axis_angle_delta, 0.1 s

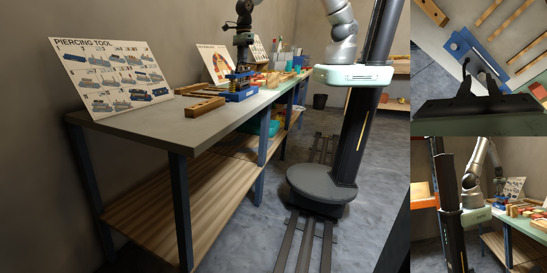R 538 224 982, 1 1 -100, 51 -86 0, 33. Base. Camera 523 1250 1020, 18 -91 -38, -98 -18 -3

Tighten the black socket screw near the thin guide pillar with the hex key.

position: -2.3 3.3 0.0; rotation: -0.03 0.09 1.00 6.0; gripper: 3.3
base: 0.0 0.0 0.0
